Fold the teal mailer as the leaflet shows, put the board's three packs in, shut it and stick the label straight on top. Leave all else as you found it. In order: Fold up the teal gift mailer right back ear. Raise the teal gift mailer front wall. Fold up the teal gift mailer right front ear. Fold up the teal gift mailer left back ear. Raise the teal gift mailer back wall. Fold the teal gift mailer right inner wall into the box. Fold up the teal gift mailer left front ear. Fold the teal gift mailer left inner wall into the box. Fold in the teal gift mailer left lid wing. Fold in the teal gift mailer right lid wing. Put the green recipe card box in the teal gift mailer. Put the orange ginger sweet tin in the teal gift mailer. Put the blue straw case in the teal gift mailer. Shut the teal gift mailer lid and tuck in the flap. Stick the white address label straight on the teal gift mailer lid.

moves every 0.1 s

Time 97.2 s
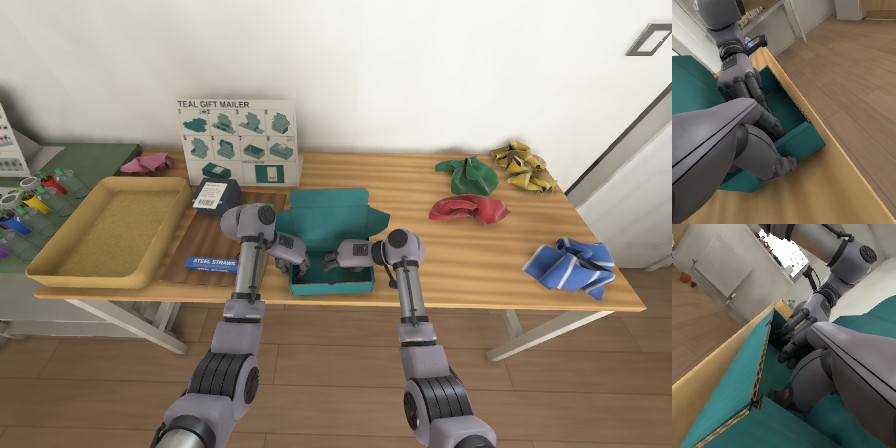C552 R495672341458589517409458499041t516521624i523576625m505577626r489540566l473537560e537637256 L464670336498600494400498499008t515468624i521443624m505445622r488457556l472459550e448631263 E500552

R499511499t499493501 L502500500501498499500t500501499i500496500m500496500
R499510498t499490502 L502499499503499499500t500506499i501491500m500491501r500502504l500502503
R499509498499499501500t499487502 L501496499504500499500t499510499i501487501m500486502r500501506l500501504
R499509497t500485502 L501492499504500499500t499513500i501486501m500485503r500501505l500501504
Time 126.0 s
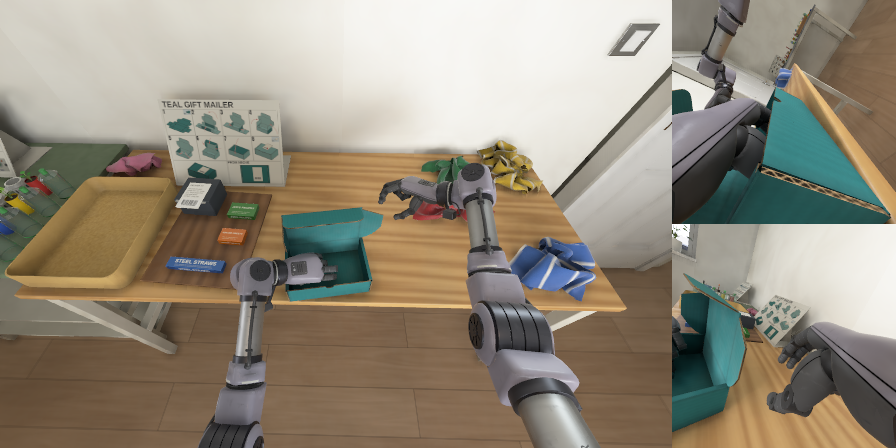C552 R532641373448585503435458563045t515517624i523576625m505577626r489540566l473537560e561609278 L484674337535583544407537504036t511474622i523423625m505423625r489460566l473462559e450649240 E500552

Lt507514503
Lt508517503
Lt509518503
Lt510520502
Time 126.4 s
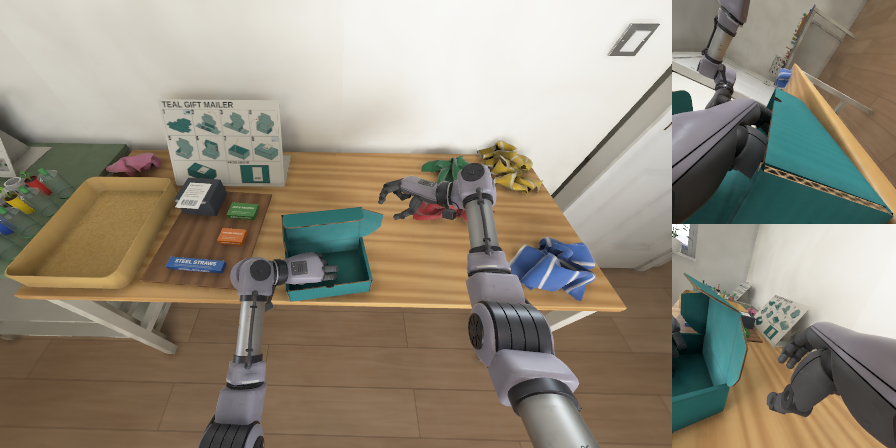C552 R532641373448585504435458563045t515517624i523576625m505577626r489540566l473537560e561609278 L485673337535583544407537504037t511475623i523423625m505423625r489460566l473462559e450649240 E500552

R500501497 Lt510521502
Lt511522502
Lt511523501
Lt511525501
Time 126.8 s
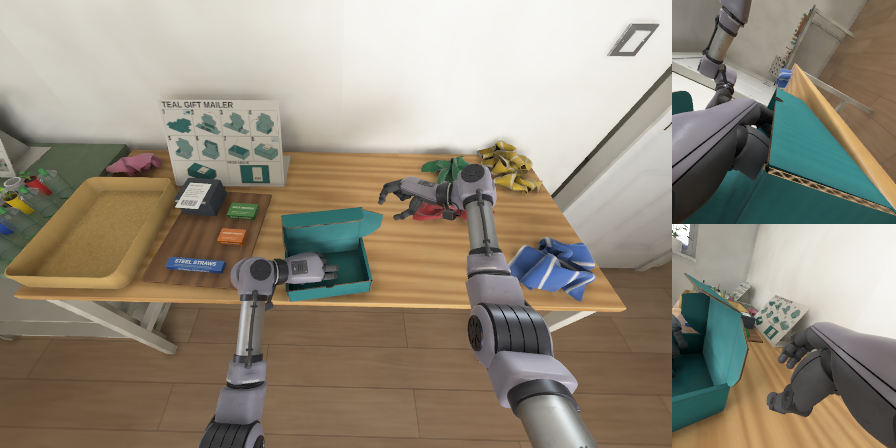C552 R532641372448585504435458563045t515517624i523576625m505577626r489540566l473537560e561610277 L485673337535583544407537504039t513477623i523423625m505423625r489460566l473462559e450649240 E500552

Lt511526501
R499501498 Lt511526501
R492502501498500503500 Lt512527500
R483504504497500507500 Lt512528500
R472504505497501507500 Lt512528500
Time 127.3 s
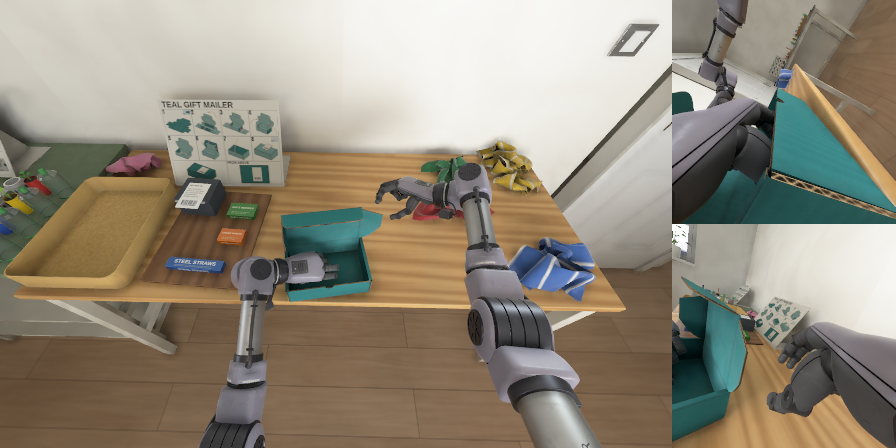C552 R529641373444583502437456564045t515517624i523576625m505577626r489540566l473537560e560605279 L485673337535582545407537505041t514479623i523423625m505423625r489460566l473462559e450648240 E500552

R466505503497501506500 L496513494497500500500
R470506498
R480504493499500501500 Lt511528499
R491505483496500500500
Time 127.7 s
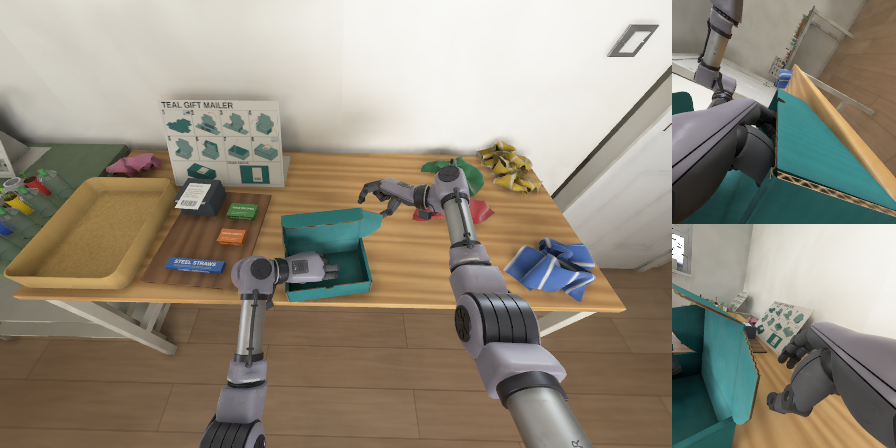C552 R517643374439579500440455566045t515517624i523576625m505577626r489540566l473537560e554607280 L485672337535582544407537505042t515480624i523423625m505423625r489460566l473462559e450648240 E500552

R499504477493500500500 Lt511528499
R502507473488500499500
R499508474483500498500
R492509476481500497500 L495514494
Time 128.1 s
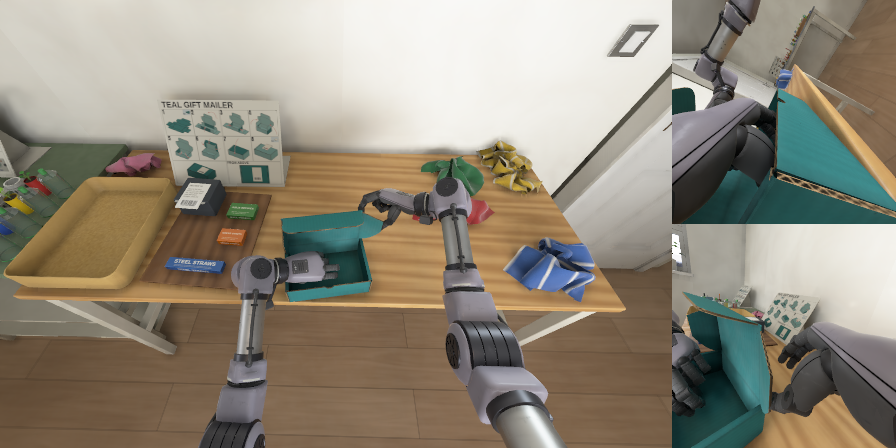C552 R517644365440580490440464572045t515517624i523576625m505577626r489540566l473537560e553619273 L485672337535582544407537505042t515481624i523423625m505423625r489460566l473462559e450648240 E500552

R486509479481500497500 Lt511527499
R483507484484500498500 Lt510526499
R485504489489500498500t503498501
R490502493494500499500t503497501 Lt510525499
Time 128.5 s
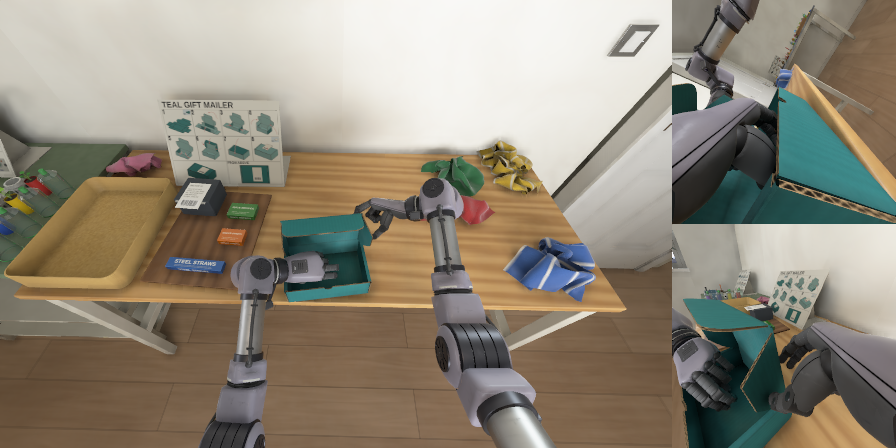C552 R512647357443577471439485578044t513518624i523576625m505577626r489540566l473537560e549619273 L485672337535583544407537505043t516481623i523423625m505423625r489460566l473462559e450648240 E500552

Rt504498501 Lt510524499
Lt510523499
Lt510521499
Rt503500500 Lt510519499
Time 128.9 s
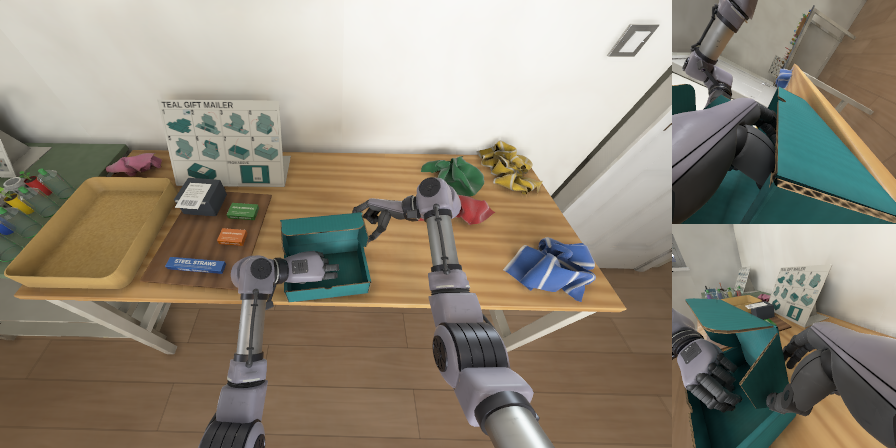C552 R511647356444576468439488578046t515516625i523576625m505577626r489540566l473537560e548619273 L485672337535583544407536505044t516482622i523423625m505423625r489460566l473462559e450648240 E500552

Lt510518500
Lt510516500
Rt502501500m500498500 Lt510514500
R496502496t500505500i500496501m500495500 Lt509514501
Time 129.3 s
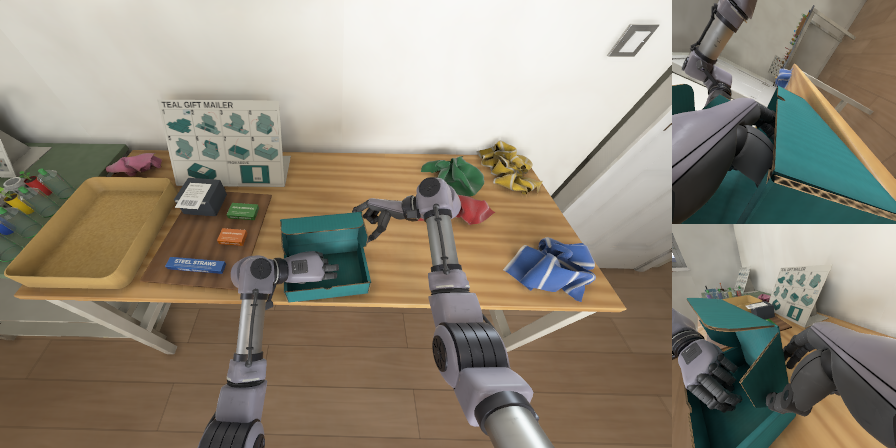C552 R511647356444576468439488578046t516516625i523576625m505577626r489540566l473537560e548619273 L485673337535583544407536505044t516482620i523423625m505423625r489460566l473462559e450648240 E500552

R492502495t499509500i499493501m500492500
R488502494500502500500t500512500i499490500m500493500
R484502493i500499500m500494500 Lt509514502
R483501494500501501500t501505499i500496499m500498499
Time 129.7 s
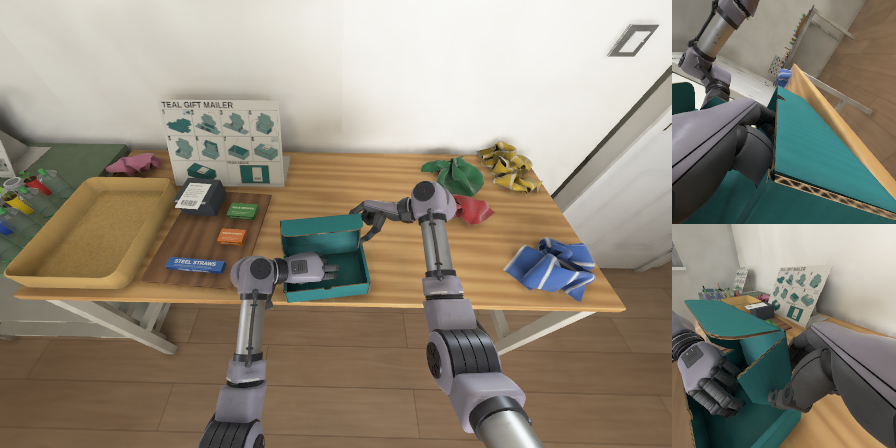C552 R507647355444577469440488579034t514521625i523571626m505569626r489540566l473537560e545622271 L485673337535583544407536505043t516481620i523423625m505423625r489460566l473462559e450648240 E500552

R485501497t503519495i499488497m500492497r500500498l500500498 Lt509513502
R488500500t505532488i498479494m500486493r500500497 Lt509513502
R489500501t506538484i498479493m500483493l500500497 Lt508512502
R490500501t504528487m500489495r500500497
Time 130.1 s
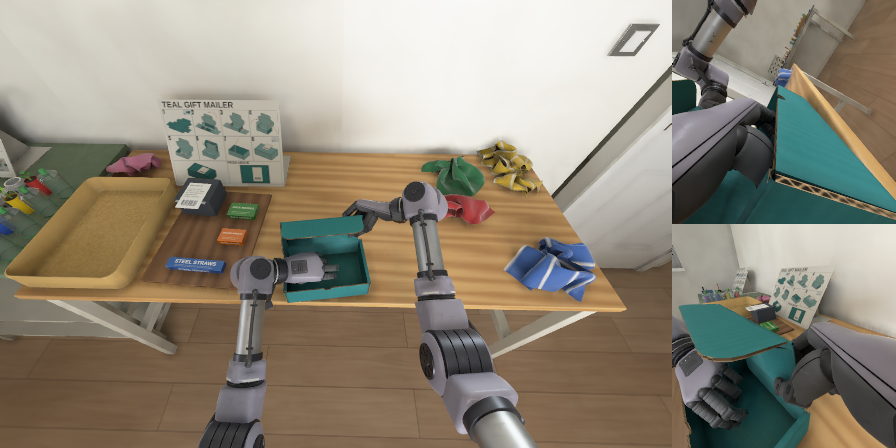C552 R502647356443576469441488580007t515538621i522561623m505558621r489540564l473537558e543621271 L485673337534583544407536505043t517481620i523423625m505423625r489460566l473462559e450648240 E500552

R492499502500500500500t502521491i499483494m500492498r500500497l500500498 Lt508511502
R493499502t502515494i499488497m500494499l500500498 Lt508510502
R492500501t501508497i499493498m500497500r500500497l500500498 Lt508508502
R493500500t500503500i500497500m500501501l500500498 Lt508507502
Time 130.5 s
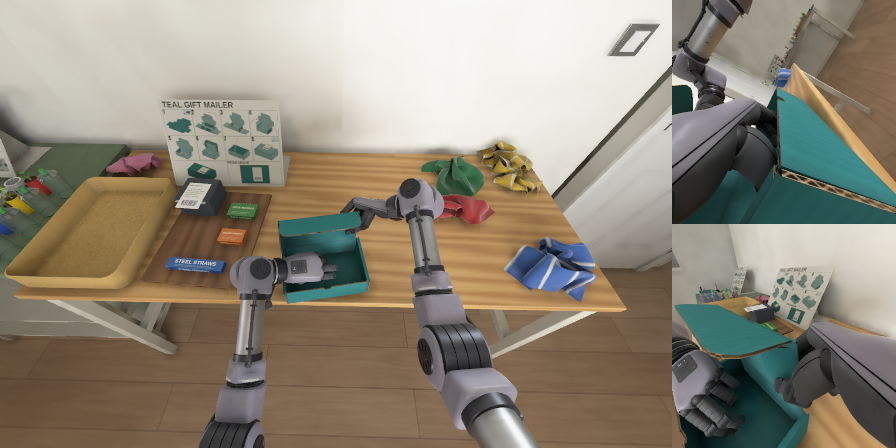C552 R501646357443577470442488580004t515538622i522559624m505555621r489540561l473537555e542619273 L484673337534583544407536504044t516482621i523423625m505423625r489460566l473462559e450648240 E500552

Rt500499500i500499500m500503501r500501497l500501498 Lt508506502
Rt499497501i500501501m500506503l500501498 Lt508505502
Rt500496501i500502501m500506503 Lt508506503
Rt500499501i500499501m500502502r500502499l500501499
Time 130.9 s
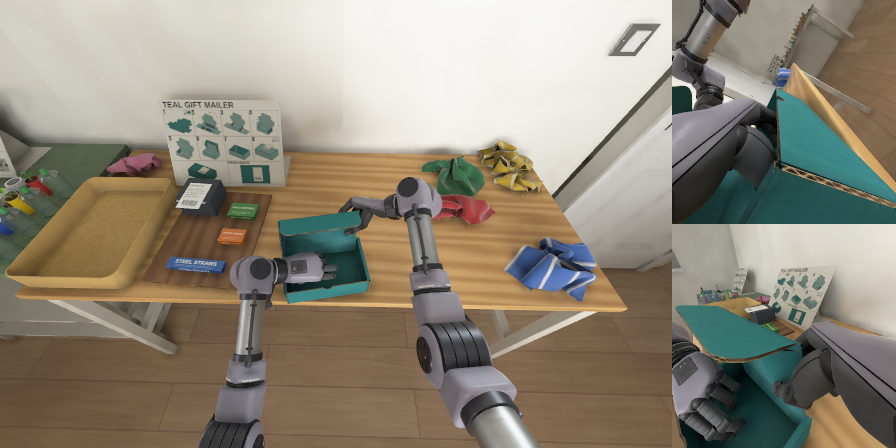C552 R499646358443576470441488580013t514532623i522560625m505559624r488541557l473538553e541618273 L484673337534583544407536504042t516480621i523423625m505423625r489460566l473462559e450648240 E500552

Rt500500501i500499500r500501501l500501500
Rr500500503l500500502 Lt507507503
Rt500501500i500499500m500501500r500499502l500500502 Lt507508503
R501502497t500501499i500499500m500501500r500500499l500499500
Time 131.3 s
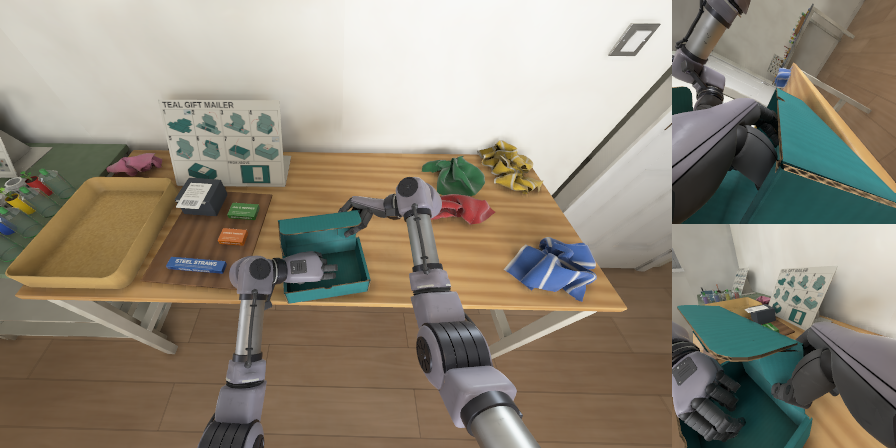C552 R499646358443576470441488580015t514530624i522561625m505560624r488541559l473539554e541618273 L484673337534583544407535504041t516479623i523423625m505423625r489460566l473462559e450648240 E500552

R502502496t500500499i500501500l500500498
R504502495m500501500 Lt507510502
R506501494t500499500i500501500m500502500r500500499
R507501494 Lt507511502
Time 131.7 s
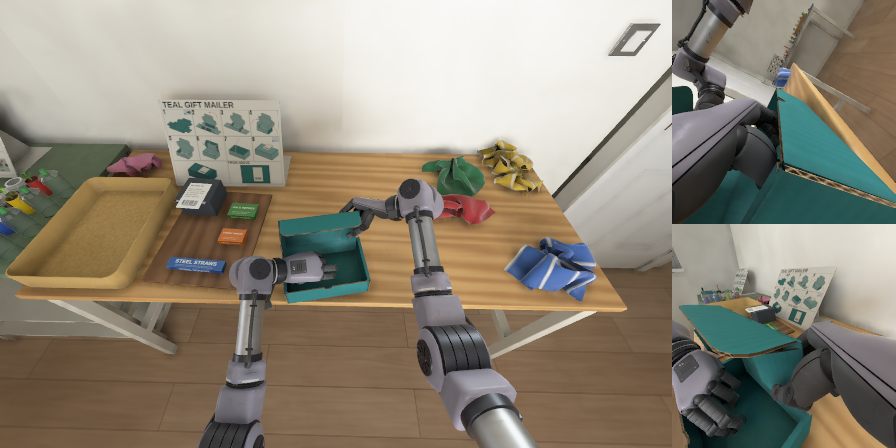C552 R500646357443576470441488580020t514528624i522565626m505561624r488542557l473539552e542620272 L484672337533583544407535504041t516479623i523423625m505423625r489460566l473462559e450648240 E500552

R507502494t500497500i500500499m500504500 Lt506512502
R509501495t501494500i500504499m500508501r500499503l500499503
R512501496t501490500i501507498m500511501r500499505l500499505 Lt506513502
R517501500t501488499i501509498m500511500r500499506 Lt506514502
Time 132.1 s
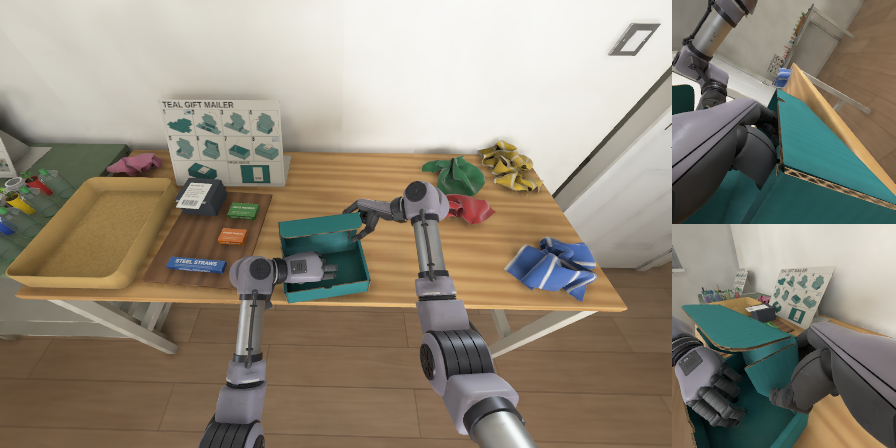C552 R504646355443576470441488580035t514521624i523573626m505569625r489541559l473538554e544622271 L484672337534583544407536504041t515479624i523423625m505423625r489460566l473462559e450648240 E500552

R523501503t501491500i501507499r500499506l500500504
R531500504t500498500m500504500l500500503 Lt507516501
R536500503t500503500i500500501 Lt507517501
R534501500t500504500i500497500r500500501 Lt507518501
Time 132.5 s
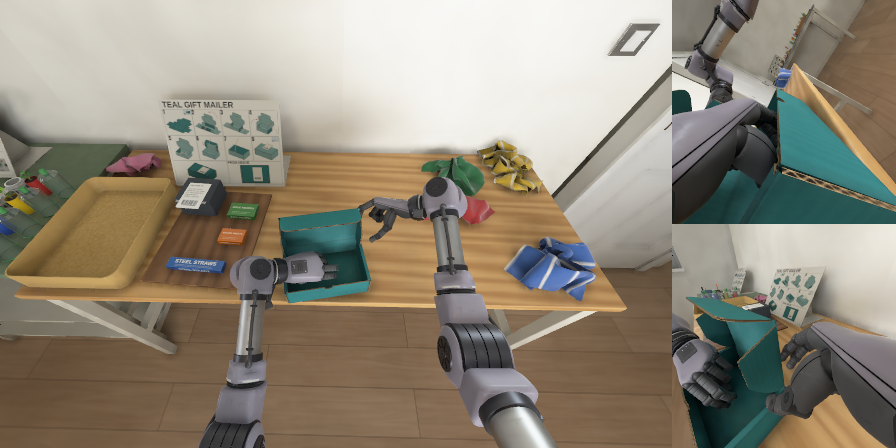C552 R516646357443576470441488580049t515515624i524580625m505577625r489540565l473538559e552619273 L484672337534583544407536504040t515478624i523423625m505423625r489460566l473462559e450648240 E500552

R525501497i500497500 Lt507519501
R513501496i500498500 Lt507519501
Lt507520501
Lt507520501
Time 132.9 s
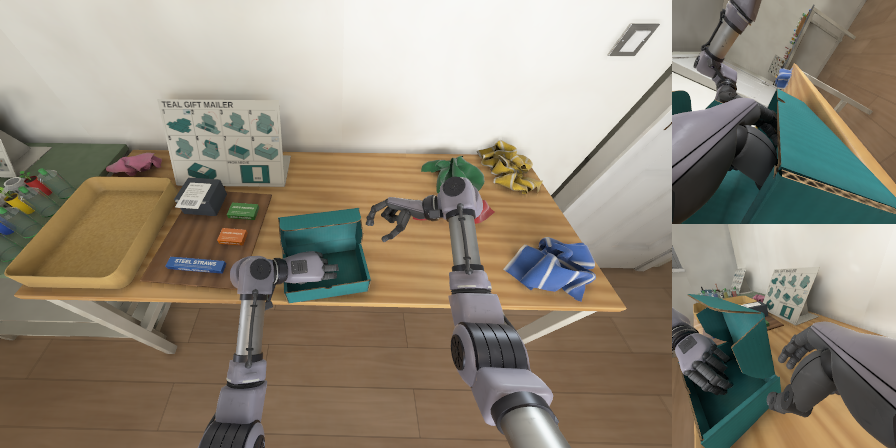C552 R523646357443576470441488580045t515517624i523577625m505577625r489540566l473538559e556619273 L485672337534583544407536504041t515479624i523423625m505423625r489460566l473462559e450648240 E500552

Lt508521501
R501500498 L499513496t508522501
R506499493502500499500 L500509496498499499500
R513497487506500498500 L500504496t508523500
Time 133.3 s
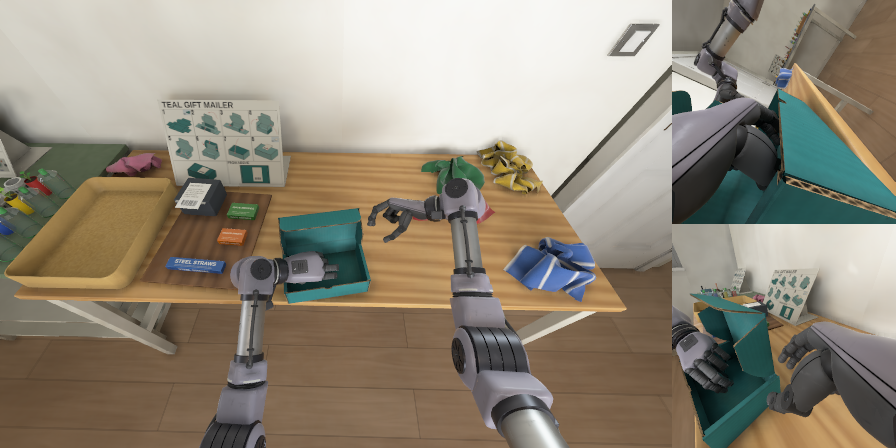C552 R525645355444578472441486580045t515517624i523577625m505577625r489540566l473538559e557620272 L485672337534583544407536504044t516482625i523423625m505423625r489460566l473462559e451648240 E500552

R521496481509500498500 L499498495498498499500t507522500
R525494477511500497500 L498490494498497499500t507520499
R527493475512500496500 L499480493t504513499
R528492475512500497500 L498469491t499499500
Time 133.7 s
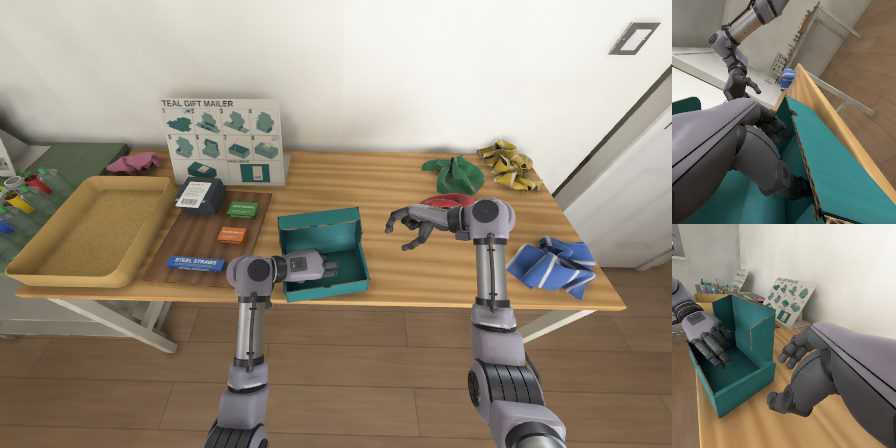C552 R535643347448584484440477577045t515517624i523577625m505577625r489540566l473538559e565632261 L485667335533584543407537501063t522501624i523423625m505423625r489460566l473462559e452649239 E500552

R527493476511500497500 L495463485500499499500t494486500
R526494475511501496500 L491462480499498499500t494483500
R524494473511504496500 L481467478493491497500
R523494472511507496500 L471471480486484494500t498493500
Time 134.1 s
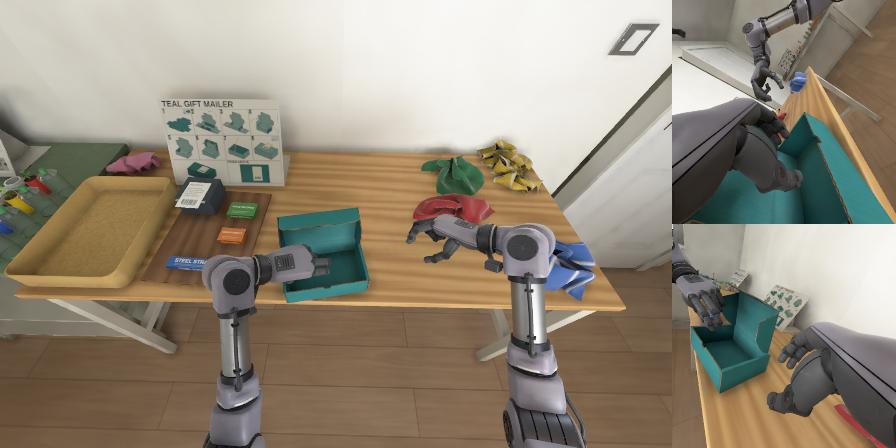C552 R548639336453588504442466574045t515517624i523577625m505577625r489540566l473538559e579640247 L478649326532585541409540489047t516485624i523423625m505423625r489460566l473462559e451651236 E500552

R522495471512508495500 L463475481481477491500
R521495471511508495500 L459478483478474490500
R517497476509507496500 L466484487481478492500
R512498484506505497500 L476489492487484495500
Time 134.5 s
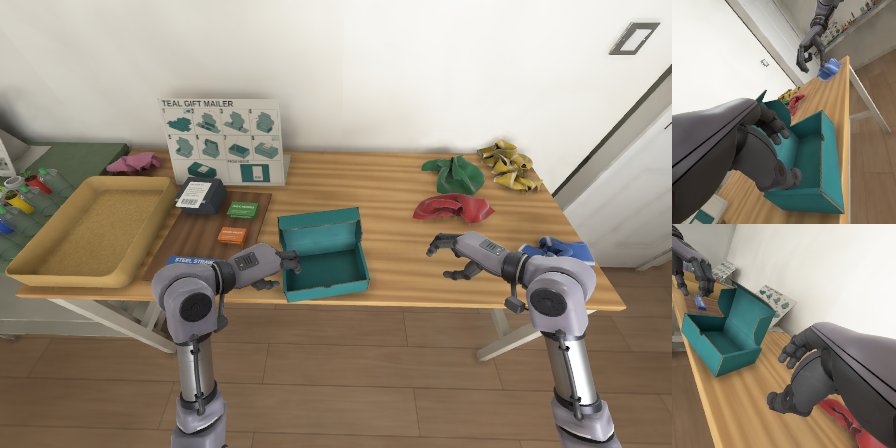C552 R556637326461589521447459575045t515517624i523577625m505577625r489540566l473538559e594642227 L464641319532591528423542452045t515483624i523423625m505423625r489460566l473462559e437653231 E500552

R506499493503502499500 L489495496494491497500
L497498499498497499500
hold
hold
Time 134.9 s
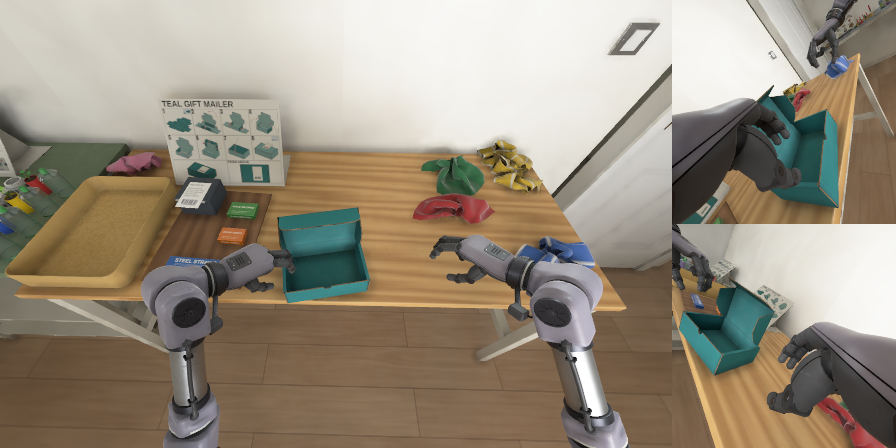C552 R557637324462589524448458574045t515517624i523577625m505577625r489540566l473538559e598642224 L461640318532591525428541444045t515483624i523423625m505423625r489460566l473462559e434654230 E500552

hold
hold
R500500501
hold
R500500501
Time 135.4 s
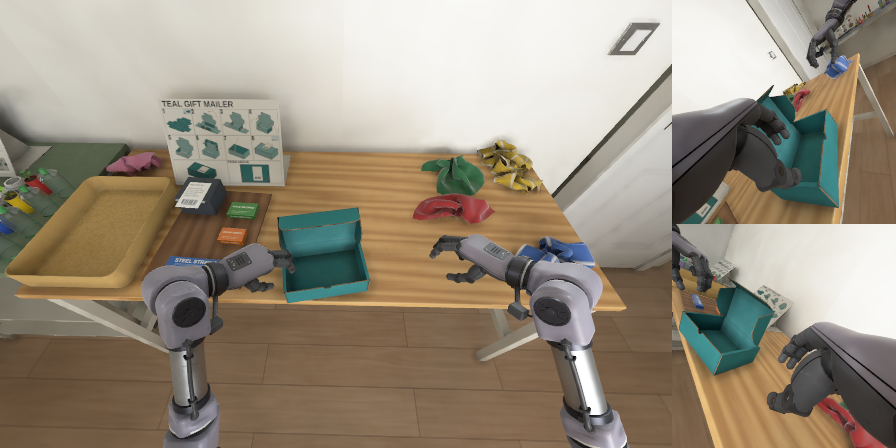C552 R557637324462589524448458574045t515517624i523577625m505577625r489540566l473538559e597642224 L461640318532591525428541444045t515483624i523423625m505423625r489460566l473462559e434654230 E500552

L499501500
hold
L500500500
B499501497
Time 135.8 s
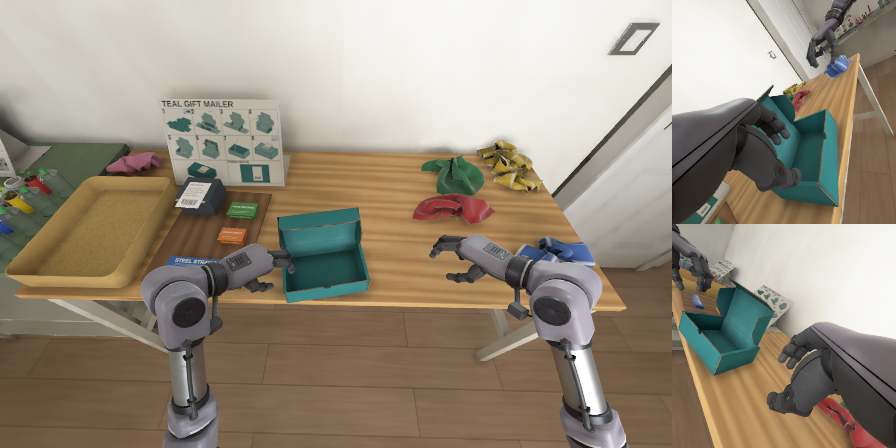C552 R557637325462589524448458574045t515517624i523577625m505577625r489540566l473538559e597642224 L461640318532591525428541444045t515483624i523423625m505423625r489460566l473462559e434654230 E500552

B496505489
B493509477
B489514466
B485519455
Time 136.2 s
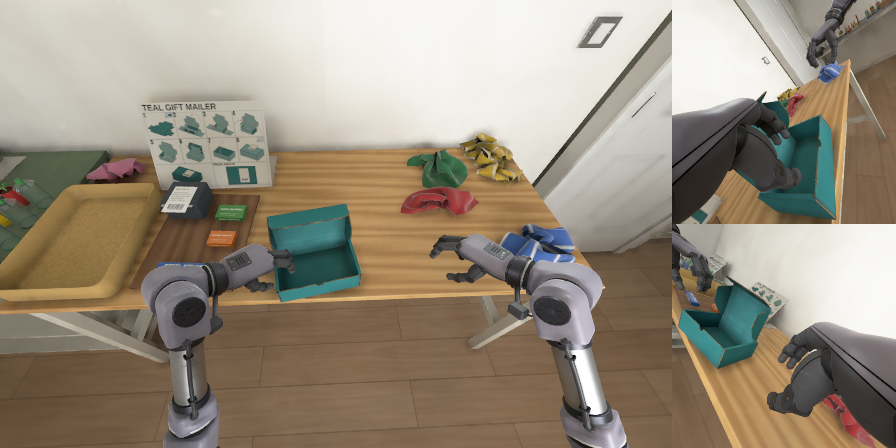C552 R557637325462589524448458574045t515517624i523577625m505577625r489540566l473538559e597642224 L461640318532591525428541444045t515483624i523423625m505423625r489460566l473462559e434654230 E500552

B482523446
B481526438
B479528433
B477531427
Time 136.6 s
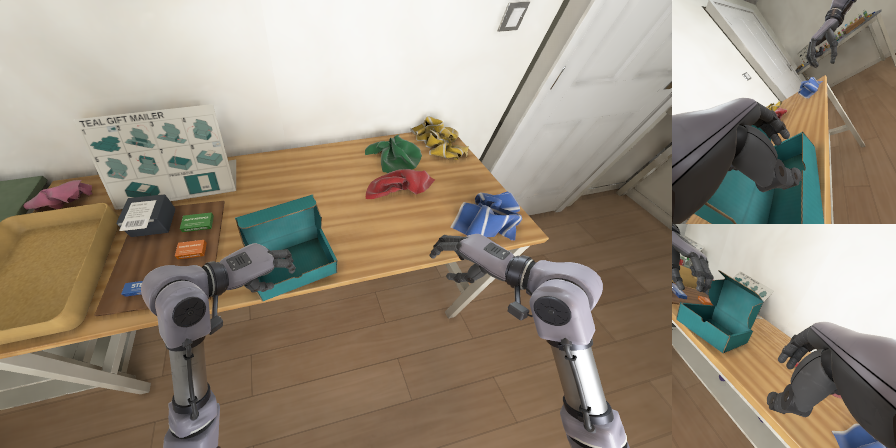C552 R557637325462589524448458574045t515517624i523577625m505577625r489540566l473538559e598642228 L461640318532591525428541444045t515483624i523423625m505423625r489460566l473462559e434654230 E500552

B477532424
B477533422
B476533421
B477532425
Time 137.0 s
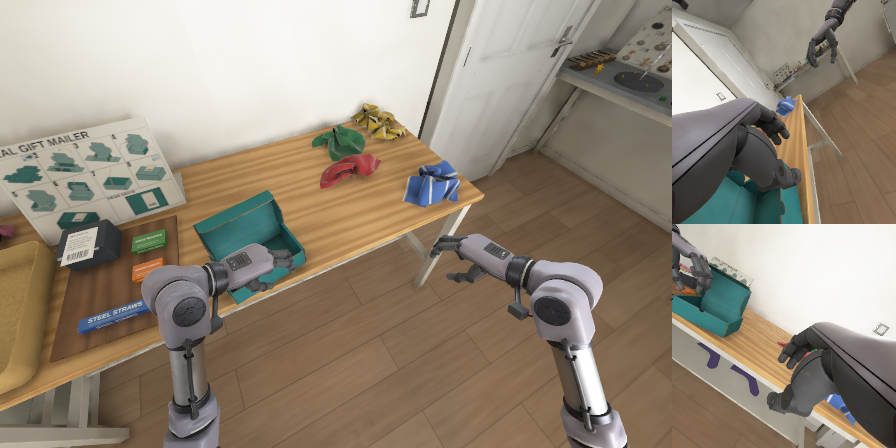C552 R557637324462589524448458574045t515517624i523577625m505577625r489540566l473538559e598641228 L461640318532592525428540444045t515483624i523423625m505423625r489460566l473462559e435654230 E500552

B478530430
B480528434
B482524441
B484521449
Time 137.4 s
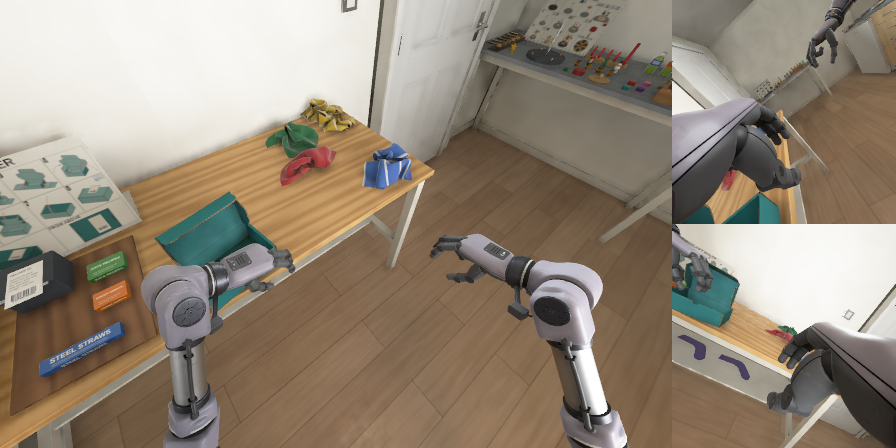C552 R557637324462589524448458574045t515517624i523577625m505577625r489540566l473538559e598642227 L461640318532592525428540444045t515483624i523423625m505423625r489460566l473462559e434654230 E500552

B487517458
B489513467
B493509479
B497504491
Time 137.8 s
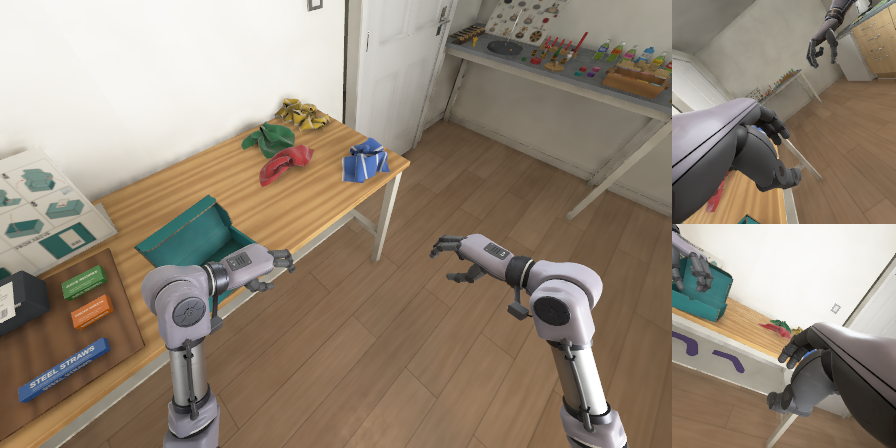C552 R557637324462589524448458574045t515517624i523577625m505577625r489540566l473538559e597642225 L461640318532591525428540444045t515483624i523423625m505423625r489460566l473462559e434654230 E500552

hold
hold
hold
hold
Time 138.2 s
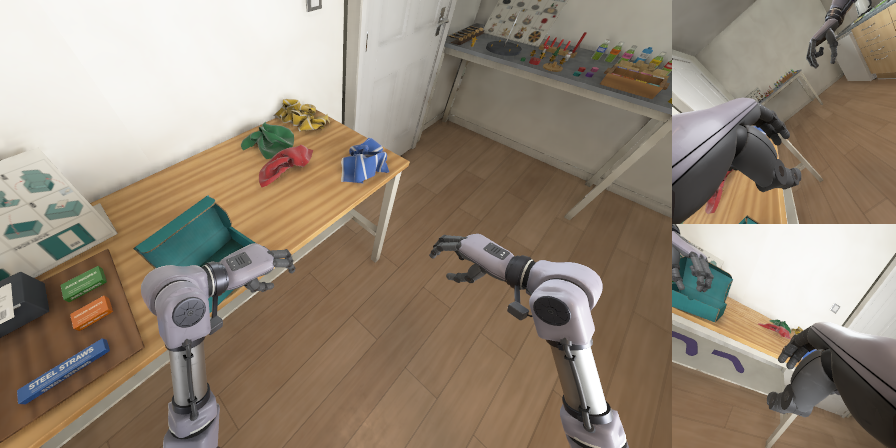C552 R557637325462589524448458574045t515517624i523577625m505577625r489540566l473538559e597642224 L461640318532591525428541444045t515483624i523423625m505423625r489460566l473462559e434654230 E500552

hold
E501500
E514500
E541500
E574500
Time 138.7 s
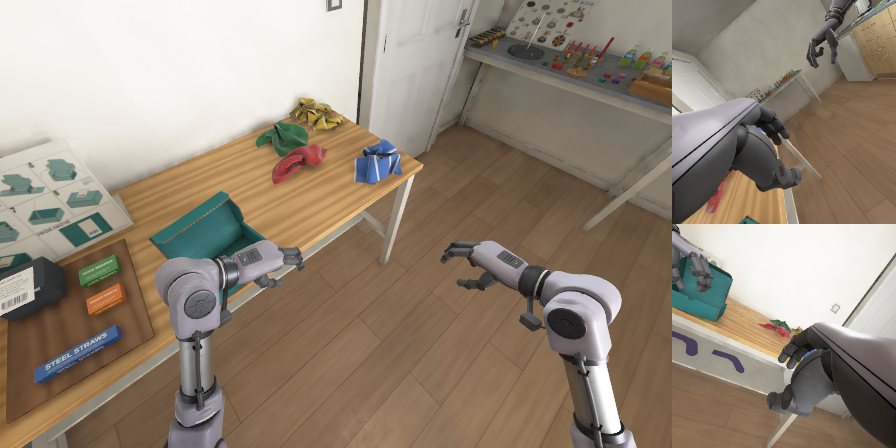C552 R562637321463589526453458577045t515517624i523577625m505577625r489540566l473538559e597642218 L466640320533591523425541448045t515483624i523423625m505423625r489460566l473462559e434654234 E503552

E603500
E618500
E614500
E594500
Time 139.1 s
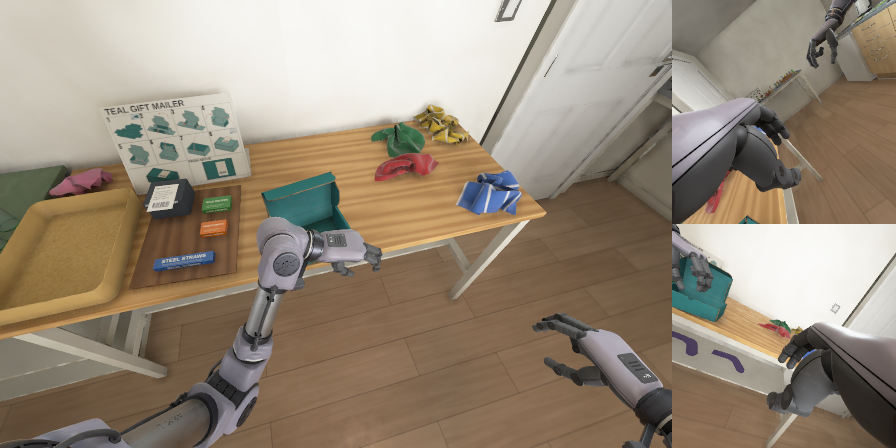C552 R599637275481589541497458591045t515517624i523577625m505577625r489540566l473538559e577642169 L515640322540591503409541492045t515483624i523423625m505423625r489460566l473462559e444654263 E533552

E560500
hold
hold
hold
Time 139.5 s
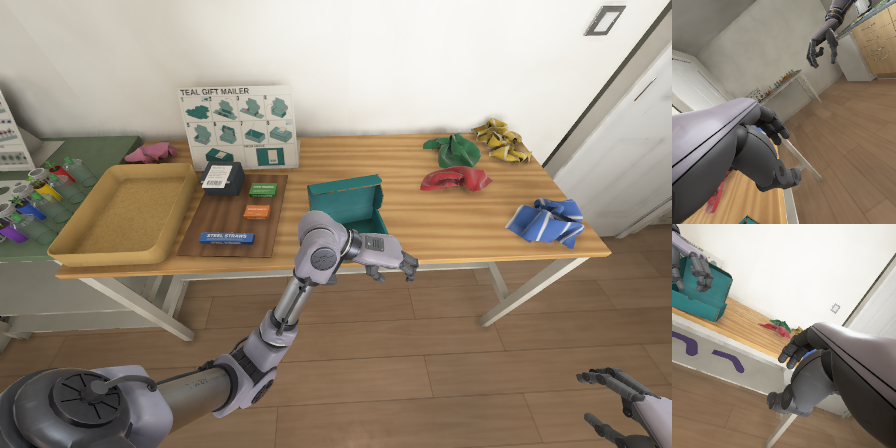C552 R604637259488589543511458590045t515517624i523577625m505577625r489540566l473538559e567642157 L528640318540591497409541506045t515483624i523423625m505423625r489460566l473462559e450654271 E542552

hold
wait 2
L488502503499494501500t500502500i500498500m500498500
L474505507499487503500t500506500i500495500m500494500
L460509511498479505500t500509500i501492500m500491500
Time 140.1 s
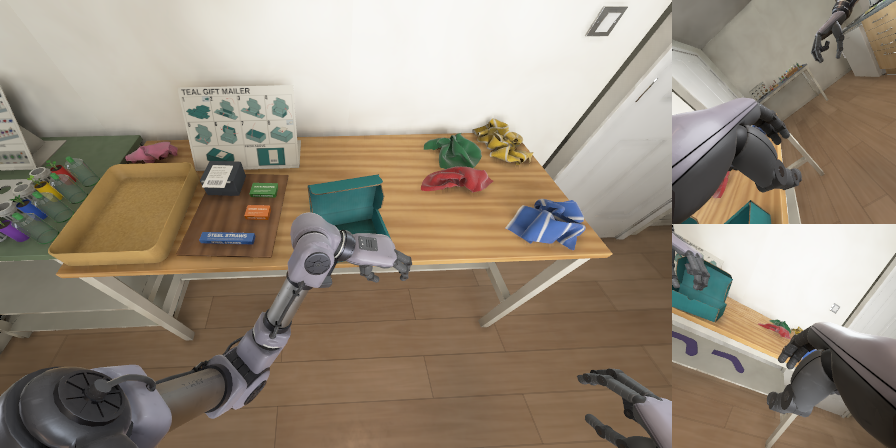C552 R604637259488589543511458590045t515517624i523577625m505577625r489540566l473538559e567642157 L525641319540592499408540500047t515484625i523422625m505422625r489460566l473462559e444655270 E542552

L450511514497473506500t500511500i501490500m500489500
L445511515497471507500t500511500i501489500m500489500
L444511517497471507500t500511500i501490500m500490500
L446511522496472505500
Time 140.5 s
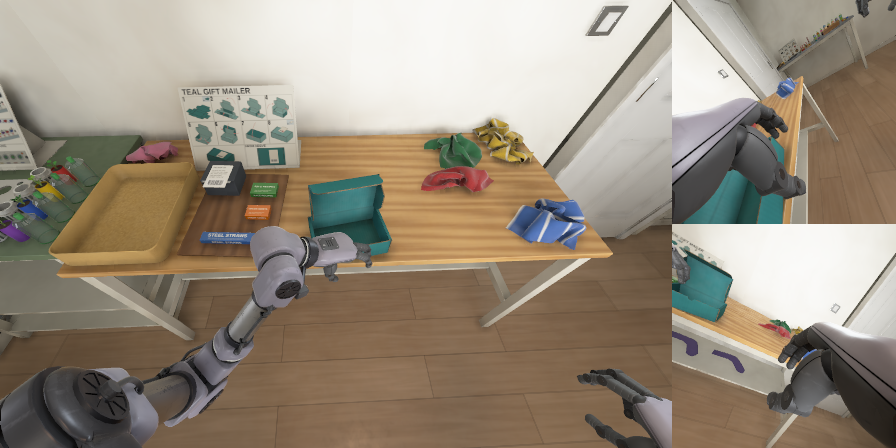C552 R604637259488589543511458590045t515517624i523577625m505577625r489540566l473538559e567642157 L500646326528596509414529458076t515498625i525408625m505408625r489460566l473462559e420656266 E542552

L448510527496472504500
L451509531497473503500
L453510534497474503500
L453509536496474502500
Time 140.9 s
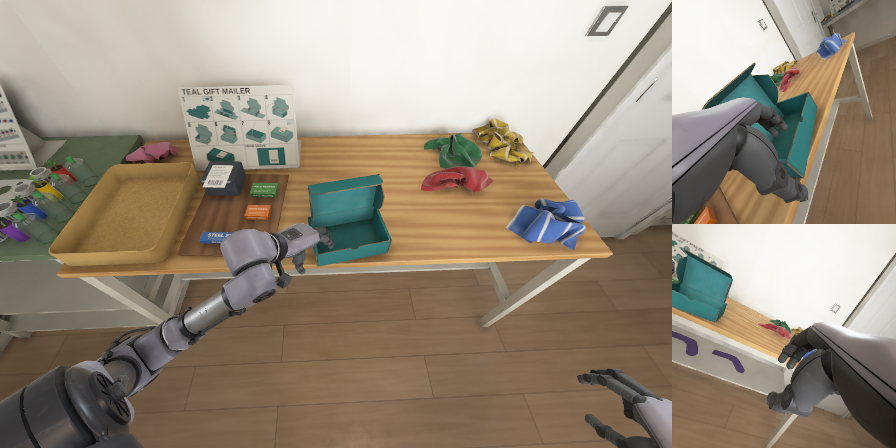C552 R604637259488589543511458590045t515517624i523577625m505577625r489540566l473538559e567642157 L478650339519597513437522426083t515503625i525405625m505405625r489460566l473462559e391642274 E542552

L452509537496473502500
L455508537497475502500
L458508538497477501500
L464506544497482501500
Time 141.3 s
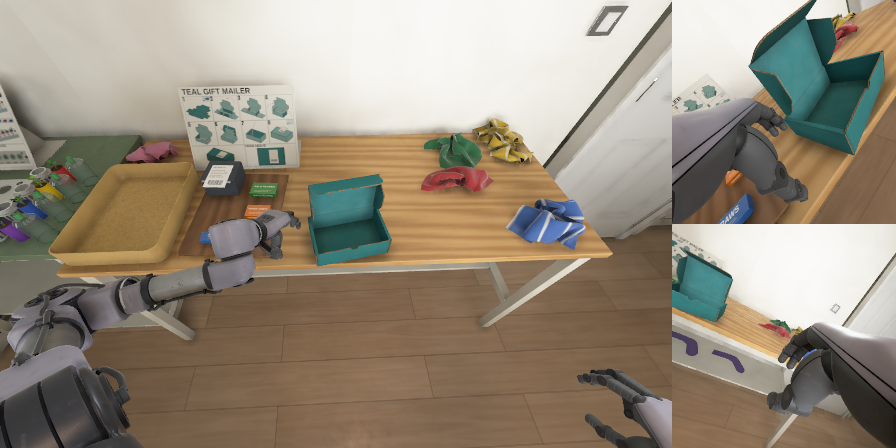C552 R604637258488589543511458590045t515517624i523577625m505577625r489540566l473538559e567642157 L458654355511598513469516406083t515503625i525405625m505405625r489460566l473462559e371615288 E542552

L470504551497488502500
L476503554497492502500
L478504555497493503500
L479504556497494503500
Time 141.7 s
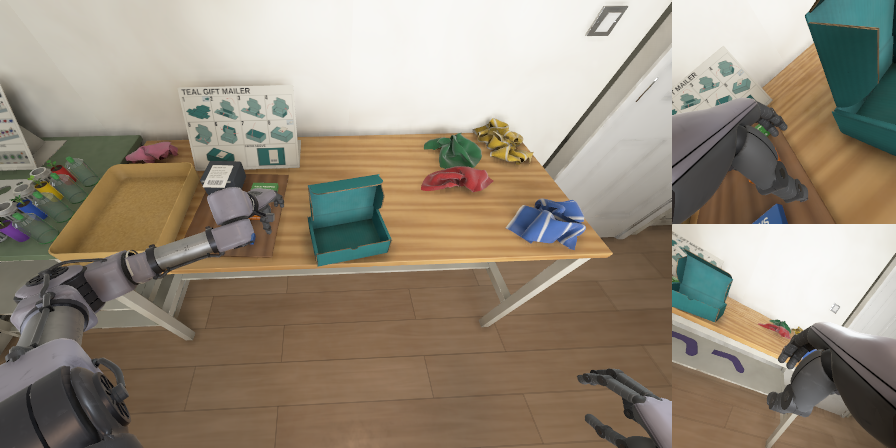C552 R604637259488589543511458590045t515517624i523577625m505577625r489540566l473538559e567642157 L445656379507599509483510402083t515503625i525405625m505405625r489460566l473462559e376615294 E542552

L479504556497494502500
L479503556497494502500
L479504557497494503500
L482504554497495503500
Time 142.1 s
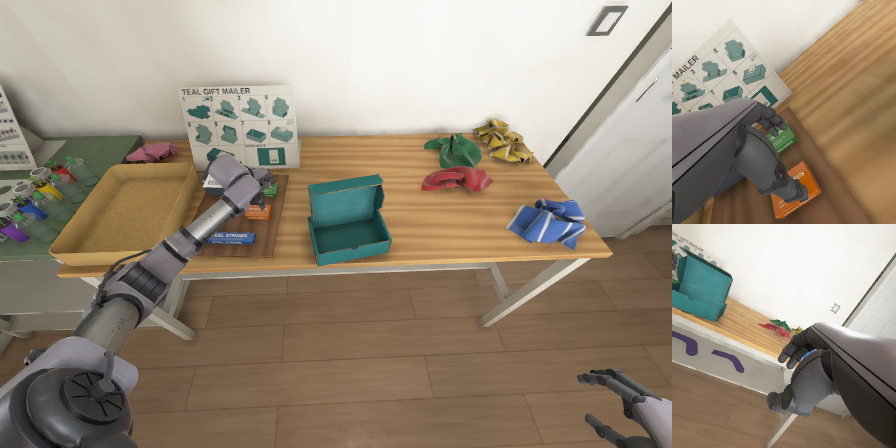C552 R604637259488589543511458590045t515517624i523577625m505577625r489540566l473538559e567642157 L436657400504600505491505401083t515503625i525405625m505405625r489460566l473462559e397625304 E542552

L483504552498495503500
L486503544498496502500
L492502532499498502500
L497502517500499502500
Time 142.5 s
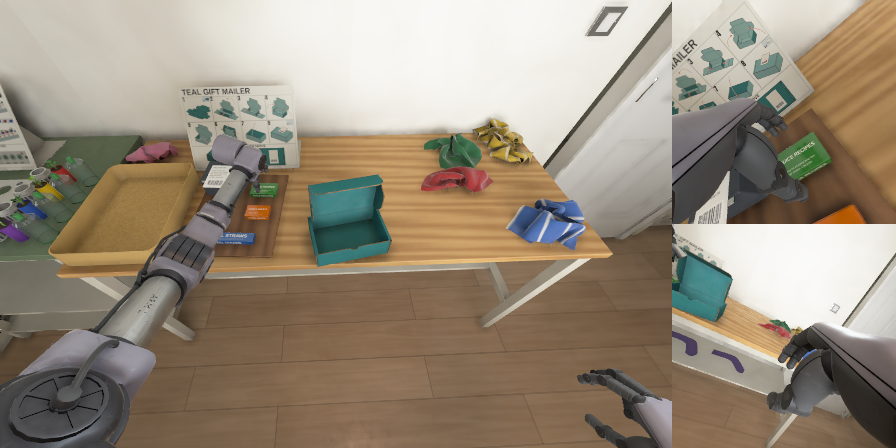C552 R604637259488589544511458590045t515517624i523577625m505577625r489540566l473538559e567642157 L428658421501600500498500400083t515503625i525405625m505405625r489460566l473462559e419618317 E542552

L502501505
hold
hold
hold
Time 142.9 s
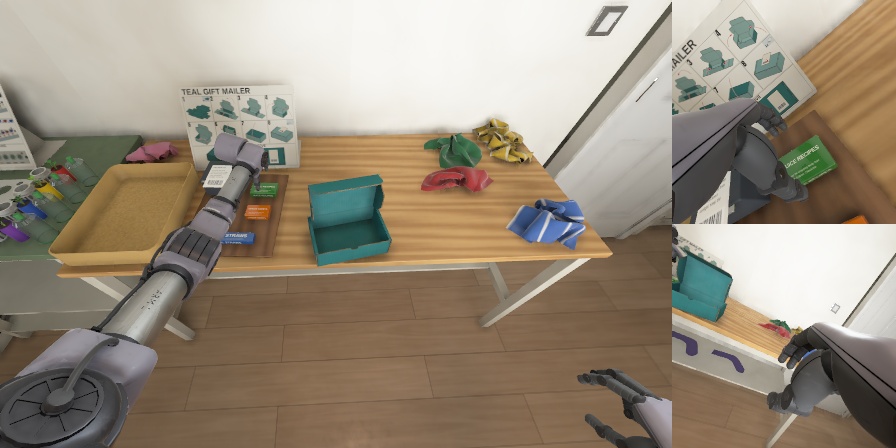C552 R604637259488589543511458590045t515517624i523577625m505577625r489540566l473538559e567642157 L427658424500600500498500400083t515503625i525405625m505405625r489460566l473462559e421617318 E542552

hold
hold
L501500500
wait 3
L500507499t500498500i500505500m500503500
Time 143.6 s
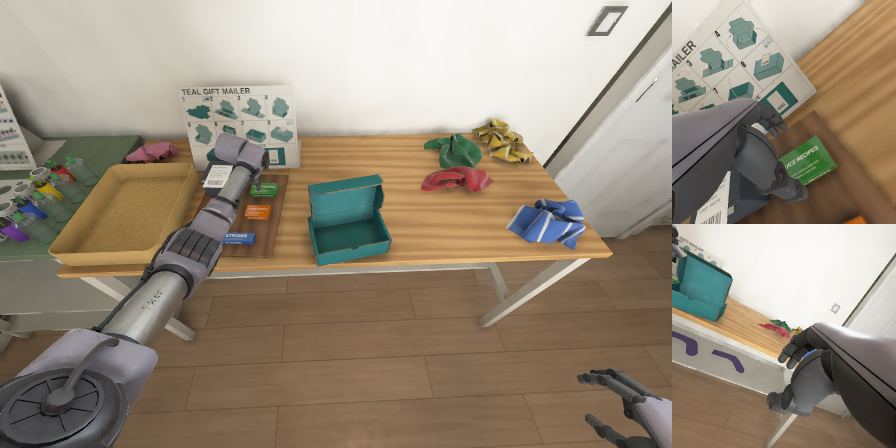C552 R604637259488589543511458590045t515517624i523577625m505577625r489540566l473538559e567642157 L428659424500600500498500400083t515503625i525405625m505405625r489460566l473462559e421617318 E542552

L500514499t500496500i499506500m500505500
L500521499500501500500t500496500i499506500m500505500
L500523500t500496500i499506500m500505500
L500522500t500496500i499506500m500505500
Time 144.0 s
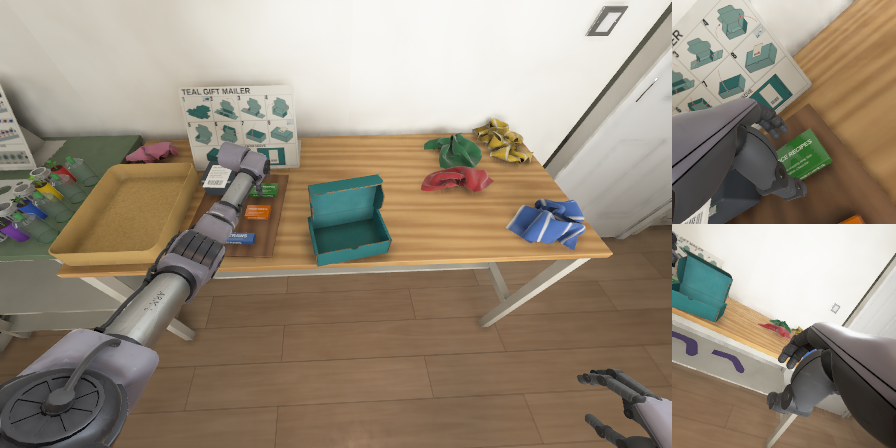C552 R604637259488589543511458590045t515517624i523577625m505577625r489540566l473538559e567642157 L428665423500600500497500400073t515499625i524411625m505409625r489460566l473462559e423618318 E542552

L500518500t500496500i499506500m500505500
L500512500t500496500i499506500m500505500
L500509500t500496500i499505500m500505500
Lt500496500i500501500m500505500
